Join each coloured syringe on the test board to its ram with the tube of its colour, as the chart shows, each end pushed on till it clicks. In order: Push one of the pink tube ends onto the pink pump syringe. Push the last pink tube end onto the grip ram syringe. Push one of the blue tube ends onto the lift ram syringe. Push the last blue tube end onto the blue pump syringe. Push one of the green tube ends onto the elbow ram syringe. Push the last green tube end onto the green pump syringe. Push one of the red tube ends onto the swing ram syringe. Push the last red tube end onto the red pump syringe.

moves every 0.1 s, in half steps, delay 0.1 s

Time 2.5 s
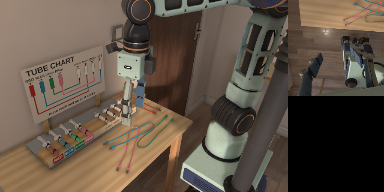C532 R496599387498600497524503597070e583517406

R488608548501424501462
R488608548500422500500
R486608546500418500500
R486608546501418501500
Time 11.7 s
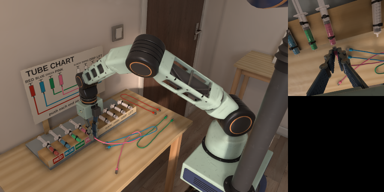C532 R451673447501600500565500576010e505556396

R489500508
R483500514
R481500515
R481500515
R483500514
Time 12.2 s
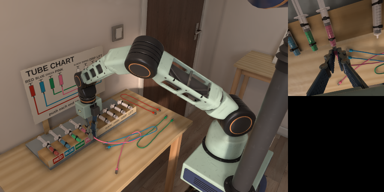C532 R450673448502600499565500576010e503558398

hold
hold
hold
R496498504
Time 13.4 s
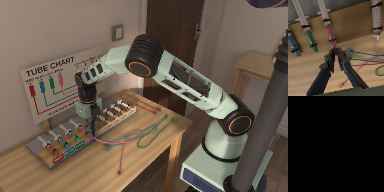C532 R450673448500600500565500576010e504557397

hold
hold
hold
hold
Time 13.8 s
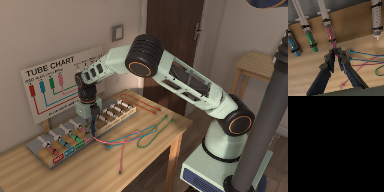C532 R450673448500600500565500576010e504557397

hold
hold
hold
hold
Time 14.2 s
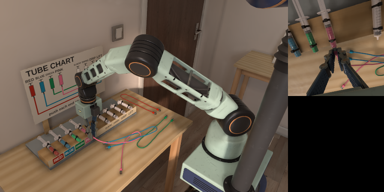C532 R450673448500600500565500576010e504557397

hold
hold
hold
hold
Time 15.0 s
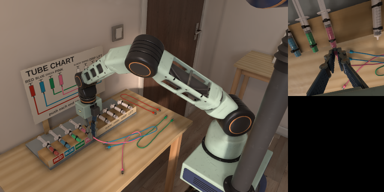C532 R450673448500600500565500576010e504557397

hold
hold
hold
hold
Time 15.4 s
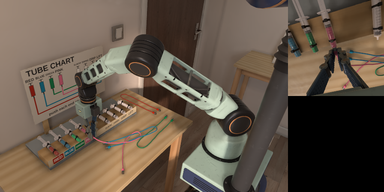C532 R450673448500600500565500576010e504557397

hold
hold
hold
hold
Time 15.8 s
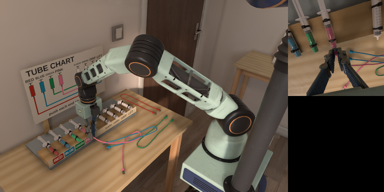C532 R450673448500600500565500576010e504557397

hold
hold
hold
hold
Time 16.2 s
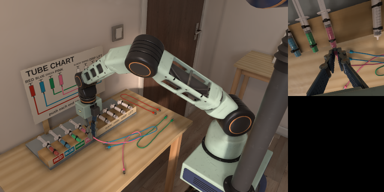C532 R450673448500600500565500576010e504557397

hold
hold
hold
hold
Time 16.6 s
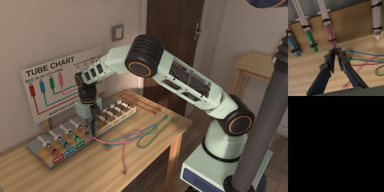C532 R450673448500600500565500576010e504557397

hold
hold
hold
hold
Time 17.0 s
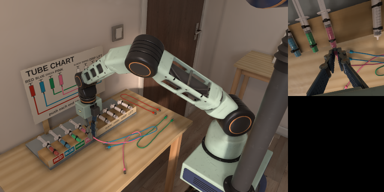C532 R450673448500600500565500576010e504557397

hold
hold
hold
hold
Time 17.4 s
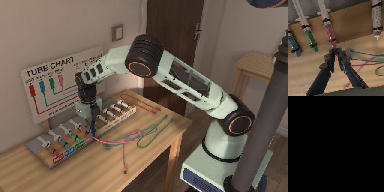C532 R450673448500600500565500576010e504557397

hold
hold
hold
hold
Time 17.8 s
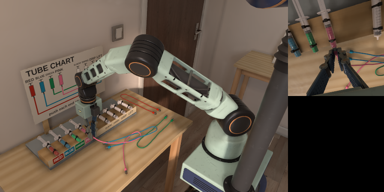C532 R450673448500600500565500576010e504557397

hold
hold
hold
hold
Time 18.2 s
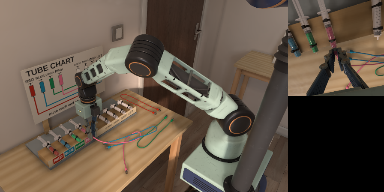C532 R450673448500600500565500576010e504557397

hold
hold
hold
hold
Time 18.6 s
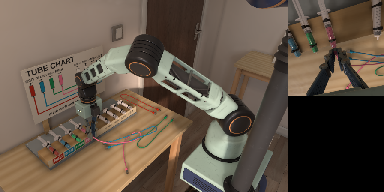C532 R450673448500600500565500576010e504557397

hold
hold
hold
hold
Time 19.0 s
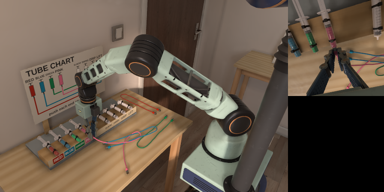C532 R450673448500600500565500576010e504557397

hold
hold
hold
hold
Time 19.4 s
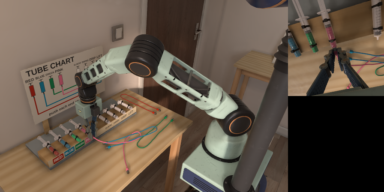C532 R450673448500600500565500576010e504557397

hold
hold
hold
hold
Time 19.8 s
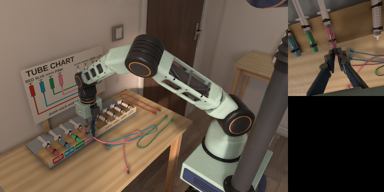C532 R450673448500600500565500576010e504557397

hold
hold
hold
hold
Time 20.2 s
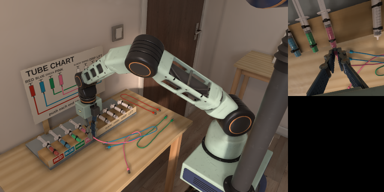C532 R450673448500600500565500576010e504557397

hold
hold
hold
hold
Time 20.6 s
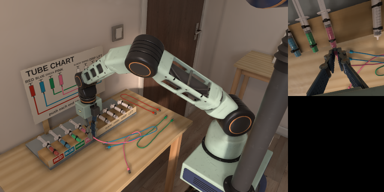C532 R450673448500600500565500576010e504557397

hold
hold
hold
hold
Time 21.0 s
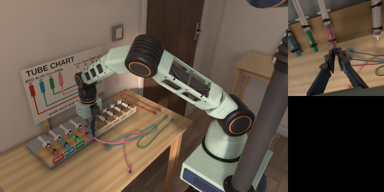C532 R450673448500600500565500576010e504557397

hold
hold
hold
hold
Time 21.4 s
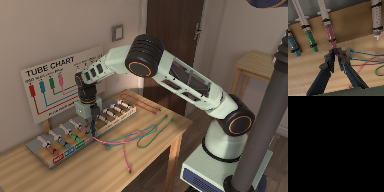C532 R450673448500600500565500576010e504557397

hold
hold
hold
hold
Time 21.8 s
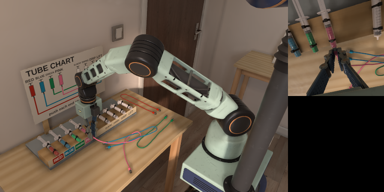C532 R450673448500600500565500576010e504557397

hold
hold
hold
hold
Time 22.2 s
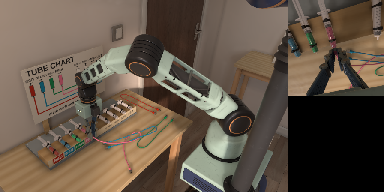C532 R450673448500600500565500576010e504557397

hold
hold
hold
hold
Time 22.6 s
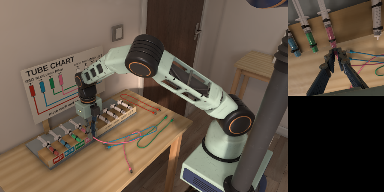C532 R450673448500600500565500576010e504557397

hold
hold
hold
hold
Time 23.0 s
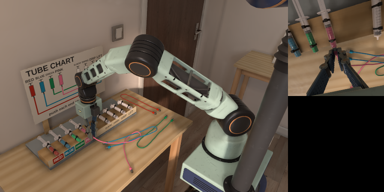C532 R450673448500600500565500576010e504557397

hold
hold
hold
hold
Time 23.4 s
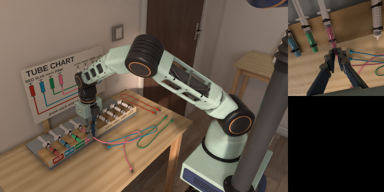C532 R450673448500600500565500576010e504557397

hold
hold
hold
hold
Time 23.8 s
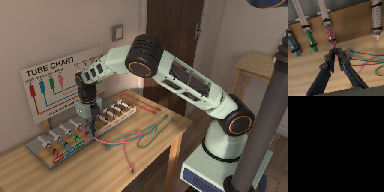C532 R450673448500600500565500576010e504557397

hold
hold
hold
hold
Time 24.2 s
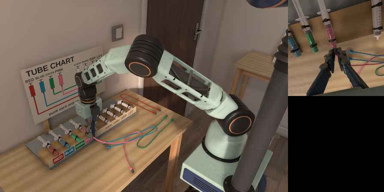C532 R450673448500600500565500576010e504557397

hold
hold
hold
hold
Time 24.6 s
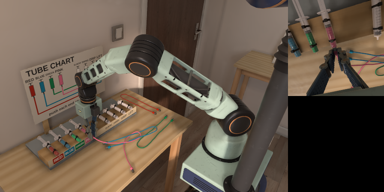C532 R450673448500600500565500576010e504557397

hold
hold
hold
hold
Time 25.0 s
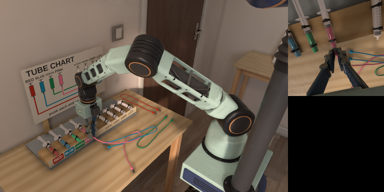C532 R450673448500600500565500576010e504557397

hold
hold
hold
hold
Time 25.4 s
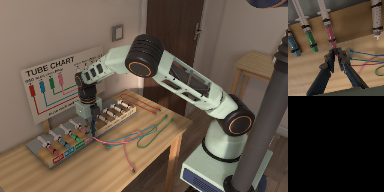C532 R450673448500600500565500576010e504557397

hold
R500500500500500500500
hold
hold
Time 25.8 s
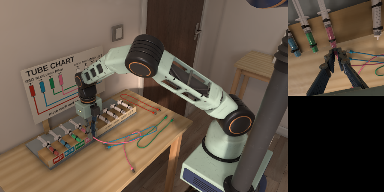C532 R450673448500600500565500576010e504557397

hold
hold
R500500500500500500521
hold
hold
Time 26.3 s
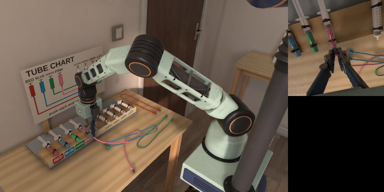C532 R450673448500600500565500576019e504557397

hold
hold
hold
R501488499500498500500
R506466494500492500500
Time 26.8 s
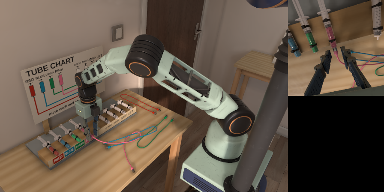C532 R450673448500600500564500576031e505556397

R517448486500474500500
R537440472500446500500
R552452461500424500500
R557476456500416500500e555442494
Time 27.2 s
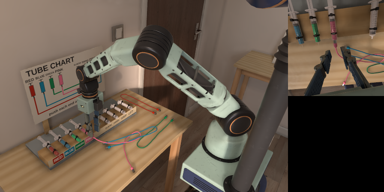C532 R455662444499600501540500592031e515544396

R557498456499414499500e548454498
R557504456499414499500e547460505
R556504460499416499500e547464508
R555504461500414500500e545468509
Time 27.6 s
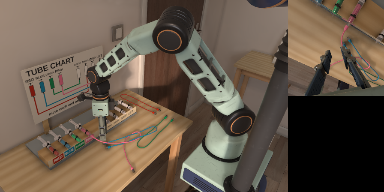C532 R468661435499600500477500597031e526535396

R552504461500414500500
R552502461499414499500
R552504461499414499500
R553506460500414500500
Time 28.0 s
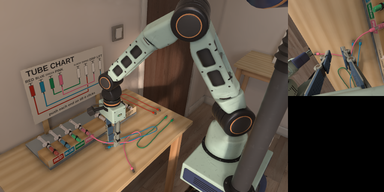C532 R479662426500600500423500564031e535528399

R556512460500414500500
R556524460499416499500
R549544464499418499500
R537570470499418499500e466516508
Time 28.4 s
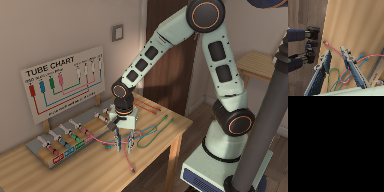C532 R491666417500600500400500505031e540526401

R526580481499432499500
R511570492500464500500
R503546497499490501500
R501520499
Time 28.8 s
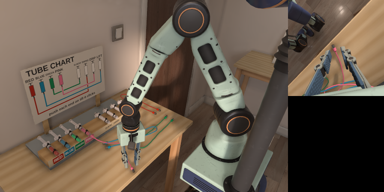C532 R495681414500600501406501466031e529532404

hold
hold
hold
R500502500500498500500
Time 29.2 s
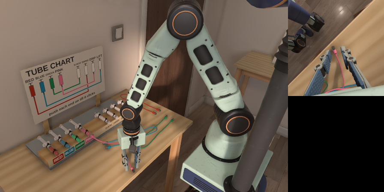C532 R496683414500600500406500466031e529532404

R503504503500492500500
R506506506500488500500
R507506504500486500500
R506508503500488500500
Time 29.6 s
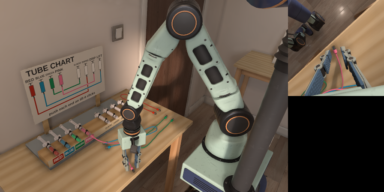C532 R496684415500600500408500460031e528532406

R504510501
R501510501
R500510500
R499512499
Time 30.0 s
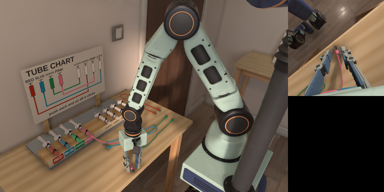C532 R497686415500600500410500456031e527534407

R499512499
R500512500
R500500500
hold
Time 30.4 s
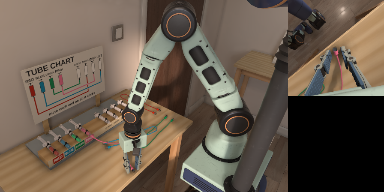C532 R497687415500600500410500456031e526534407

hold
hold
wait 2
R501500501500500500468
hold
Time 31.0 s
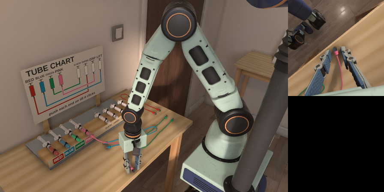C532 R497687415500600500410500457028e526534407

hold
hold
hold
hold
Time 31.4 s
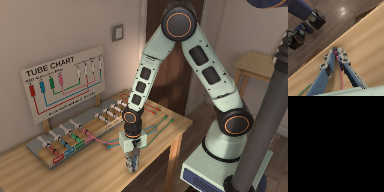C532 R497687415500600500410500456010e526534407

hold
hold
R500474500500506500500
R499446501500516500500
R501416510501542499500
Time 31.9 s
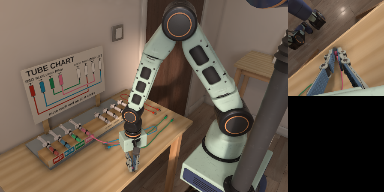C532 R497685415500600500409500458010e528533407

R502404526501566499500
R502420551500582500500
R500450575500588497500
R498476588500592497500e496502507
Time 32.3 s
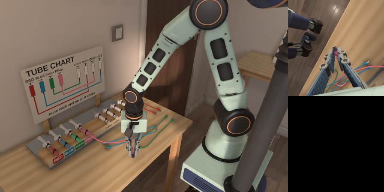C532 R497666423499600500400499509010e545524404

R500494586500590497500e477510508
R500502583501590499500e471514511
R498502585503590500500e470516512
R500500583503588500500e469516514
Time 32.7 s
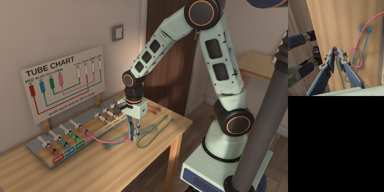C532 R497664441500600499428501570010e539527407

R501500582501588499500e464518515
R498500585501588499500e460524516
R498500588501588499500e459528518
R498502590500588500500e456532523
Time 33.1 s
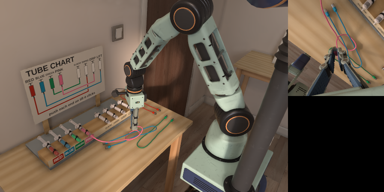C532 R497664460500600500487500599010e530532410

R497506595501588501500
R488520600503586500500
R477534597501578499500
R472542572500552500500
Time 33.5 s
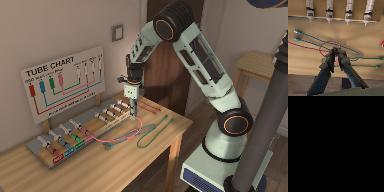C532 R495667480500600500550500587010e518543419

R474538542501526501500
R484522518
hold
hold
